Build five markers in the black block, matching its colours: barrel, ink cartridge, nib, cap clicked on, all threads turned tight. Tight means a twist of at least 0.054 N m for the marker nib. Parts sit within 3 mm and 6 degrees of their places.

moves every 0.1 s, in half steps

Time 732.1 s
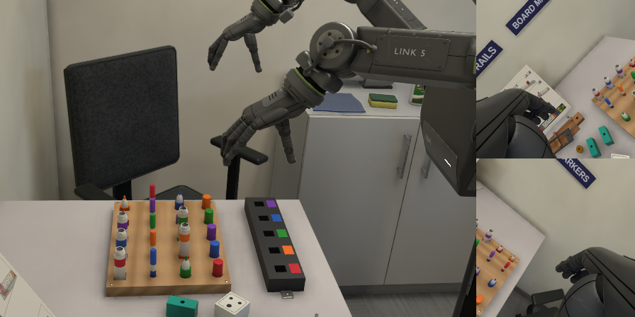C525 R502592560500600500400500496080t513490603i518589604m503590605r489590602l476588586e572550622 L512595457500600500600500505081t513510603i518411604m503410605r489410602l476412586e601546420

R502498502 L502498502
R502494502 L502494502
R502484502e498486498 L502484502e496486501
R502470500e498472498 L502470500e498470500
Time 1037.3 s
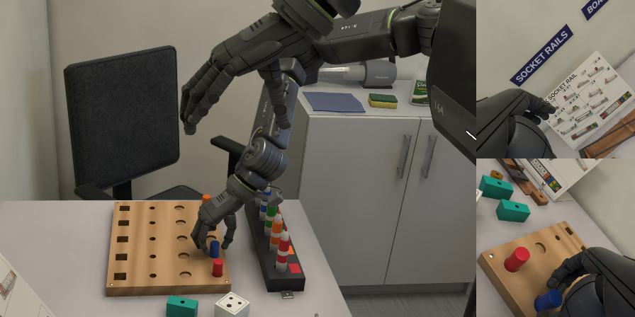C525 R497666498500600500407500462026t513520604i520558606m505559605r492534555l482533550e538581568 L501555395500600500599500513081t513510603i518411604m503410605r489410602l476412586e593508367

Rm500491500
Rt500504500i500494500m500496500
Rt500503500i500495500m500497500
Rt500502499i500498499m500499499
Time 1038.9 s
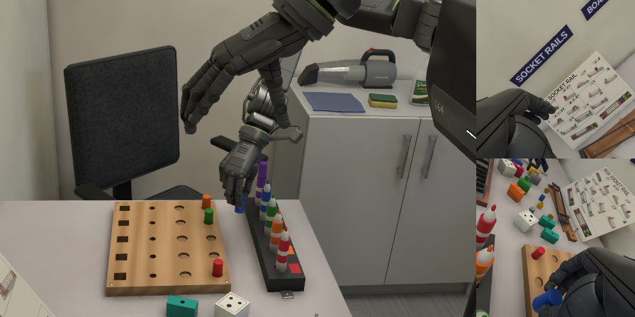C525 R510646515500600500449500414013t513526604i520552605m505552605r492534552l482533547e546555585 L501555395500600500599500513081t513510603i518411604m503410605r489410602l476412586e593508367

R547458561502460500500e554458541
R547458559500460500500e574494552
R553458560500456498500e591522559
R553460558500454498500e595534559
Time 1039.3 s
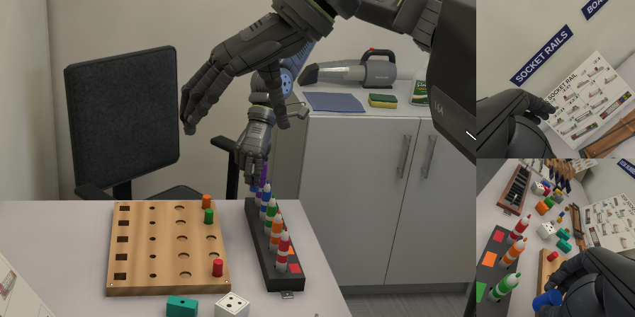C525 R517639525499600501470501405013t513526604i520552605m505552605r492534552l482533547e558552594 L501556395500600500599500513081t513510603i518411604m503410605r489410602l476412586e593508367

R550464556500452498500e583532545
R540478546500452498500e555526525 Le496498501
R528494532500454498500e519518507
R517504515500462498500e498510498
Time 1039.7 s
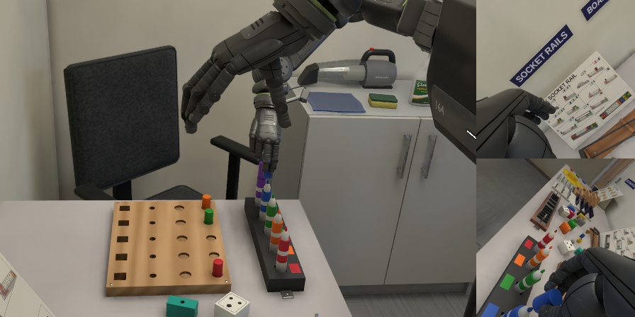C525 R523636532499600500497500400013t513526604i520552605m505552605r492534552l482533547e570556600 L501555395500600500599500513081t513510603i518411604m503410605r489410602l476412586e593508367

R507504507
hold
hold
hold
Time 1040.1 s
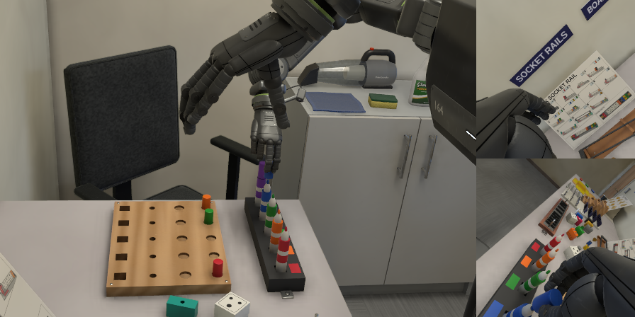C525 R524636533500600500504500400013t513526604i520552605m505552605r492534552l482533547e569557599 L501555395500600500599500513081t513510603i518411604m503410605r489410602l476412586e593508367

hold
R502506500502500502500t501508498i499496499m500496499
R502516500504500501500t503522491i498489496m500489496r500501499l501501499
R502532500t505535480i497482492m499482491r500501498e489512494
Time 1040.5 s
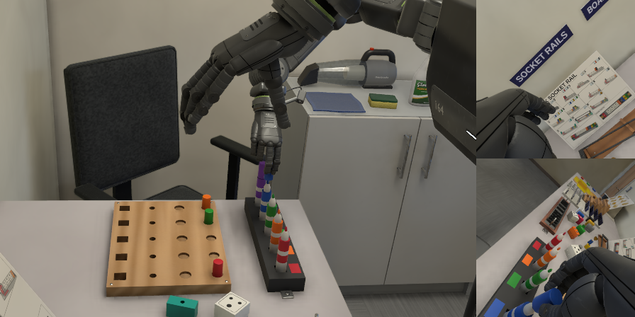C525 R524638533499600501504501400011t514528604i520552605m505551605r492534552l482534547e568557599 L501555395500600500599500513081t513510603i518411604m503410605r489410602l476412586e593508367

R502540500t506541473i496477489m499479488l501501498
R502540500m498478487r500500498
R502536502m496477486r500500498l500500498
R502540502500506500500t506537475r500500498
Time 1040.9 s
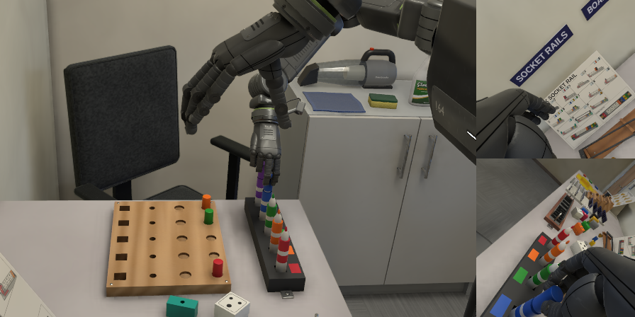C525 R524644533499600502504502400008t513531603i521552605m504552605r492535549l482534545e566560598 L501555395500600500599500513081t513510603i518411604m503410605r489410602l476412586e593508367

R500534500500514502500i495476488r500501498l500500498e497518496
R504530501500520500500e504514501
R506524501500522500500t505535478i495479490m499479488l500501499
R502496502500524500500t503530484i497482492m500483491r499501499
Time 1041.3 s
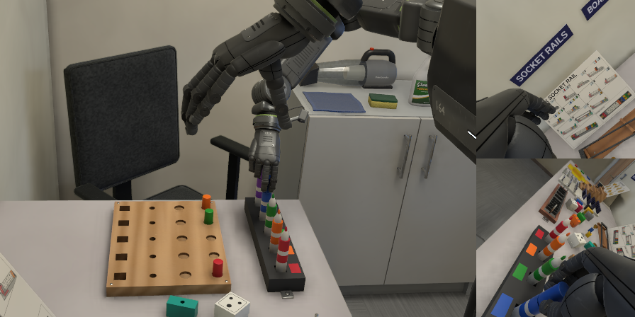C525 R524648533499600502493502400009t515530603i522551605m505551605r492535548l482535543e566561598 L501556395500600500599500513081t513510603i518411604m503410605r489410602l476412586e593508367

R502472502500522500500t501526488i497485494m500486493
R502470502500516500500t500519492i496489496m500489495r500501498l500501499
Rt498510497i499493498m501493497
Rt498512496i498492498
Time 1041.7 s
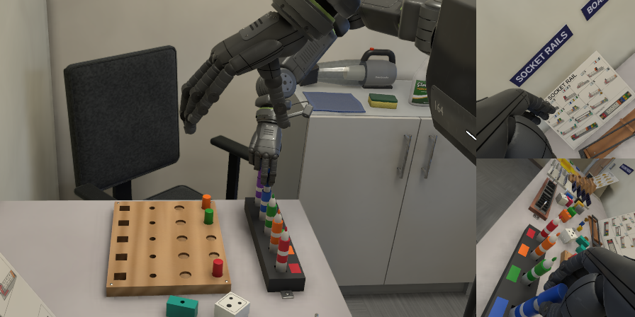C525 R524644533499600502484502401011t514528604i521552605m505552605r492536546l482536542e570560599 L501555395500600500599500513081t513510603i518411604m503410605r489410602l476412586e593508367

Rt499517494i498491497m500491496
Rt501522491i498489496m499489495
Rt502525489i498488496m499487494r500500501
Rt503527487i497488495m499486493
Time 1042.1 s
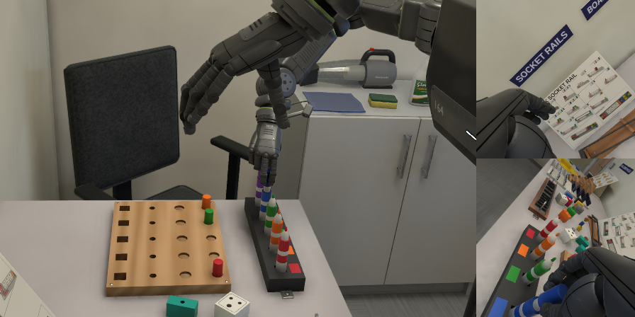C525 R523644533499600502484502401010t513529604i521551605m505552605r492536546l482536542e570560600 L501555395500600500599500513081t513510603i518411604m503410605r489410602l476412586e593508367

R504498499
R504506499t503525488i497487495l500499501
R502522502496500503500t503525488i497486495
R502530502495500505500t501513495i498493498m500492497
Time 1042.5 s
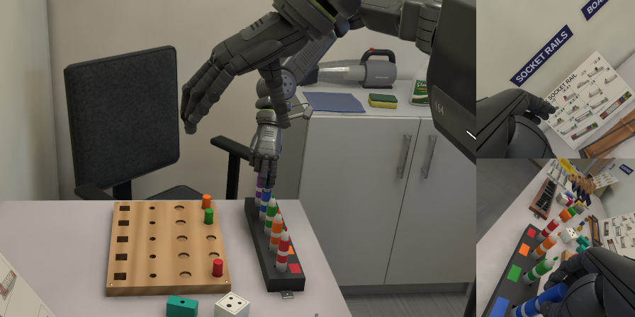C525 R524646533499600501484501401010t514530603i521552605m504552605r492536547l481535543e570561599 L501555395500600500599500513081t513510603i518411604m503410605r489410602l476412586e593508367

R502522502t499500500i499500500m501500500l500501499
Rt499499500i500501500m500501500l500501499
Rt499499500i500501500m500502500
Rt500499500i500502500m500502500
